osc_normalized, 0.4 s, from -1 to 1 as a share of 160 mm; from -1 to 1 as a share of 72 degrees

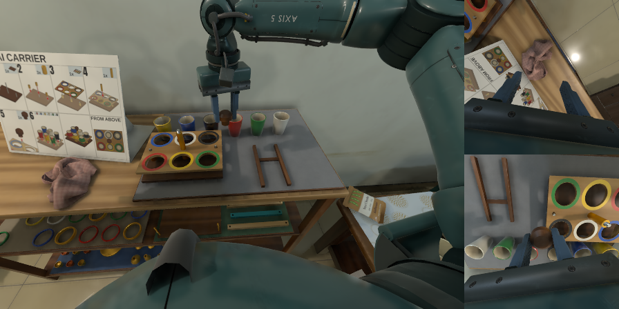R 491 -98 956, 1 0 -100, -8 100 0, 36. L 444 367 1036, 12 -6 -99, -48 87 -11, 70. Base. Head -14 46. Camera 108 -20 1211, 67 -17 -72, -25 -97 0

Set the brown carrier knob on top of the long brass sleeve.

[0.142, 0.571, 0.029, 0.000, 0.000, 0.000, 1.00, 0.000, 0.000, 0.000, 0.000, 0.000, 0.000, -0.28, 0.000, 0.000, 0.000, 0.000, 0.000]
